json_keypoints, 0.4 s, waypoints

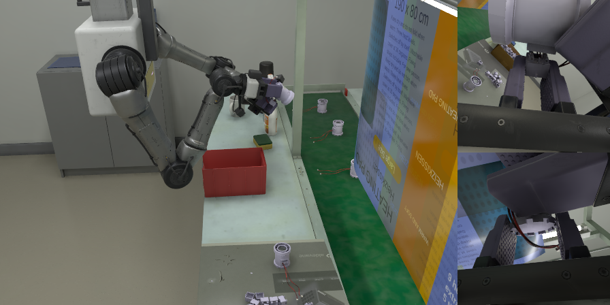R 496 -93 1192, 96 17 -21, -17 98 0, 48. L 476 -93 1134, 26 -96 14, -74 -10 67, 21. Base. Camera 327 -1498 1712, 1 88 -47, 100 -3 -4
{"right": {"points": [380.6, -113.5, 1217.3, 502.0, -126.8, 1191.9, 490.3, -59.9, 1191.7]}, "left": {"points": [445.1, 21.4, 1117.1, 460.6, -95.4, 1147.8, 491.1, -91.3, 1120.4]}, "base": [0.0, 0.0, 0.000]}

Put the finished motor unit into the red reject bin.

{"right": {"points": [385.6, -115.2, 1223.3, 506.3, -123.5, 1198.5, 496.1, -66.0, 1198.0]}, "left": {"points": [445.1, 22.4, 1117.6, 468.6, -93.5, 1140.3, 483.3, -91.4, 1126.9]}, "base": [-1.0, -0.8, 0.000]}
